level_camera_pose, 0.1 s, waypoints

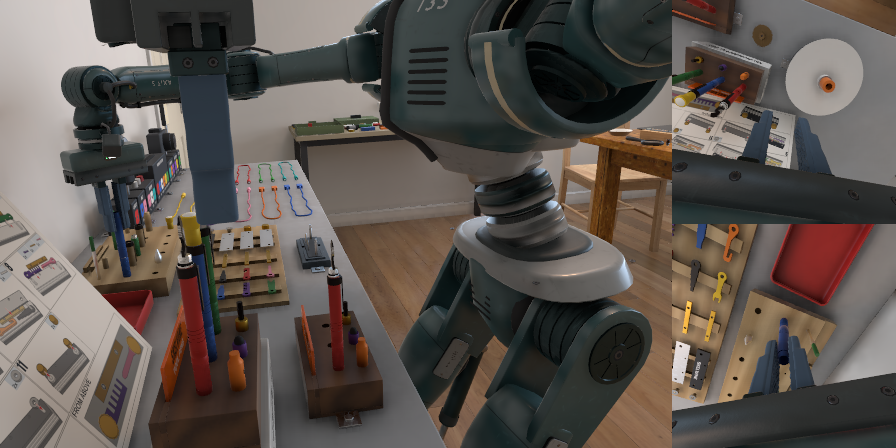R -362 225 768, 0 100 1, -68 1 -73, 12. L -69 63 268, -2 100 1, 24 1 -97, 27. Base. Camera 354, -1 30 95, 100 5 0
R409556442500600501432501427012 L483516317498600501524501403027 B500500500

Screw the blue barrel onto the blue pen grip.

R409558442501600501405501470000
